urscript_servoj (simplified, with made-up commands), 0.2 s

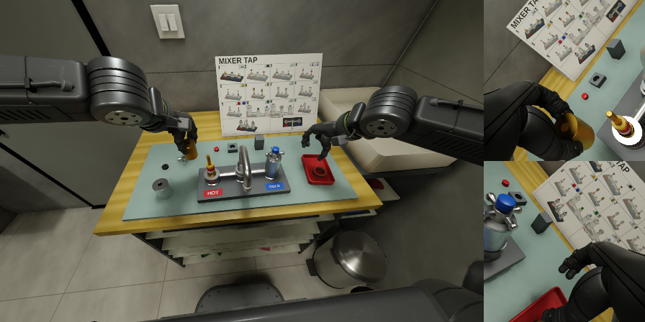R joints 123 77 -114 130 77 -62 41, 450 -252 113, 0 0 -100, 96 29 0, 49, tips 12 8 105, 20 70 106, 6 70 105, -8 34 56, -18 33 50. L joints 132 44 -115 127 82 -62 71, 453 98 165, -1 0 -100, -97 26 1, 28, tips 12 -17 105, 21 -58 106, 6 -58 105, -8 -36 47, -18 -35 43. Torso joints 627. Base. Head -6 48. Camera 131 -9 445, 67 -7 -74, -10 -99 0
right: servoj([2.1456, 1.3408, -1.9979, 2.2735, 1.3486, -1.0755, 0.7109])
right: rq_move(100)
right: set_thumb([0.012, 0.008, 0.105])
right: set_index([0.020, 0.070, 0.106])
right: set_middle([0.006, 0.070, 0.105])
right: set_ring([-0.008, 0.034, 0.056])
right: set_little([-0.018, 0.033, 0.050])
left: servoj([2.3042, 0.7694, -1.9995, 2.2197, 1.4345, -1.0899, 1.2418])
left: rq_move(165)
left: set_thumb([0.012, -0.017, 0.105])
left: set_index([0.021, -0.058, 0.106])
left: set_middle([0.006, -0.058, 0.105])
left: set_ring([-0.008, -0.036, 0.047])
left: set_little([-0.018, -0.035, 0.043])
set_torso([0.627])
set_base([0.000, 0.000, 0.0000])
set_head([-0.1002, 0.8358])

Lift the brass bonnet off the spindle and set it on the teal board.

right: servoj([2.1463, 1.3416, -1.9977, 2.2746, 1.3485, -1.0767, 0.7110])
right: set_thumb([0.013, 0.008, 0.105])
right: set_ring([-0.008, 0.034, 0.055])
left: servoj([2.1952, 0.8957, -2.1016, 2.2500, 1.2855, -0.9382, 1.0695])
left: rq_move(213)
left: set_thumb([0.014, -0.034, 0.101])
left: set_index([0.019, -0.048, 0.103])
left: set_middle([0.005, -0.052, 0.103])
left: set_ring([-0.008, -0.036, 0.046])
